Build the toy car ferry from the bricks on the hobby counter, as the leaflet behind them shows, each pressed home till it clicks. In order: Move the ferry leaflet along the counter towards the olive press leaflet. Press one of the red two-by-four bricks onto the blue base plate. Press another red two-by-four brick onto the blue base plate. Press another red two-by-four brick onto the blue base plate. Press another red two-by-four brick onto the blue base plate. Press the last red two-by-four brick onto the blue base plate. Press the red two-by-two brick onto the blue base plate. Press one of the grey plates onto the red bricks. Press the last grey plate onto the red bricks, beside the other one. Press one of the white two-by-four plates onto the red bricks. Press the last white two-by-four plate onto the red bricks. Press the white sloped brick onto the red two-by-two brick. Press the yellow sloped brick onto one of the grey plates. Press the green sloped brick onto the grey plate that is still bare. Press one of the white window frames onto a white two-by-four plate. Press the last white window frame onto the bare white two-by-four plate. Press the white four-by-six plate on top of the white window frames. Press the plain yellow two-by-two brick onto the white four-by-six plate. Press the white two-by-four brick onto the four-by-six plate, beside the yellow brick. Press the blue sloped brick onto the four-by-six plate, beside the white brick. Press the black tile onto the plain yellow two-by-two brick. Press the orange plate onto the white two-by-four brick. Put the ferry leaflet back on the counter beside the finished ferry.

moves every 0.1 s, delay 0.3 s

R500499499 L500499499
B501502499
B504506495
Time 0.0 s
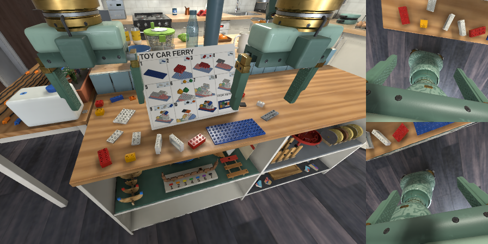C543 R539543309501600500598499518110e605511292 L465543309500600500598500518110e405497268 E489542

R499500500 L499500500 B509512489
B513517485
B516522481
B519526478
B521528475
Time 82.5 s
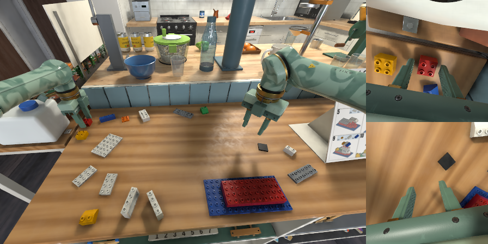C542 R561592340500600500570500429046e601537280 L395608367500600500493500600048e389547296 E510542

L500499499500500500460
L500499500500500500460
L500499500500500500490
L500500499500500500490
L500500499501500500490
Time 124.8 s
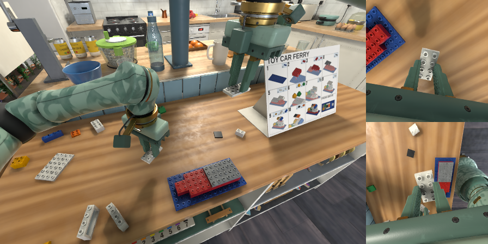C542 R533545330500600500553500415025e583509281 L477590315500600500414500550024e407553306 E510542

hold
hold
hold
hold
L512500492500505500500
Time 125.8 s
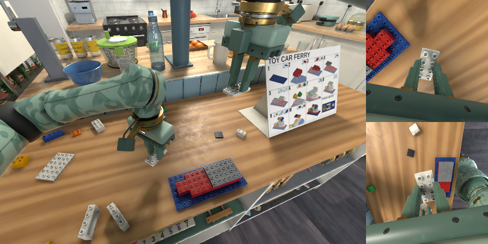C542 R533545330500600500553500415025e583509281 L484590311500600500420500560024e416553310 E510542

L539504476500525499500e544515501
L534506480500520499500
L524509485500513499500
L515512490500507500500
L507508495500503500500
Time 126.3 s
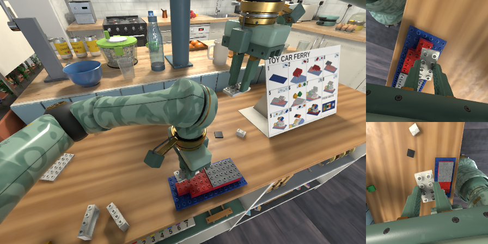C542 R533545330500600500553500415025e583508281 L506592298499600500458500591024e440558312 E510542

hold
hold
hold
L500503501
L500507502
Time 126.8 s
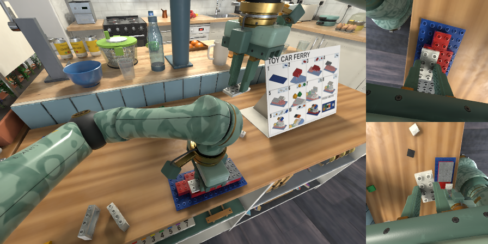C542 R533545330500600500553500415025e583509281 L512596295500600500468500595024e445562311 E510542

L500509501
L500509500
L500506500
L500503500
hold
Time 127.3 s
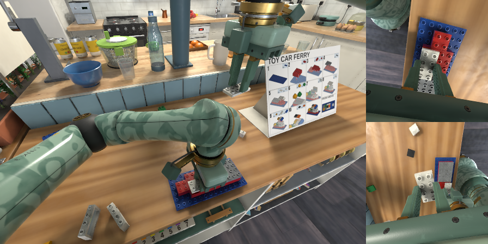C542 R533545330500600500553500415025e583509281 L512599295500600500468500595024e445565310 E510542

L501500500
L501500501
hold
L499500501
L498501500
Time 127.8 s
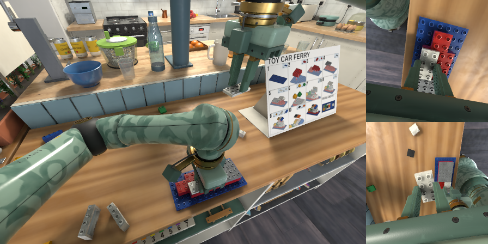C542 R533545330500600500553500415025e583509281 L512601296500600500468500595024e445566310 E510542

L499501499
hold
hold
L500505498500500500500
L500508498
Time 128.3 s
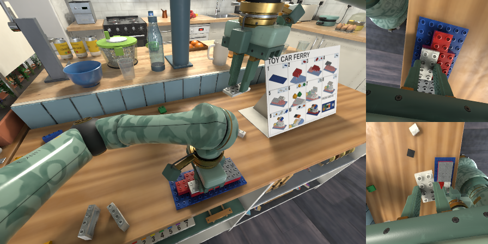C542 R533545330500600500553500415025e583509281 L512601296500600500468500595024e444566310 E510542

L500512498
L500516498
hold
hold
L500507498
L500502498
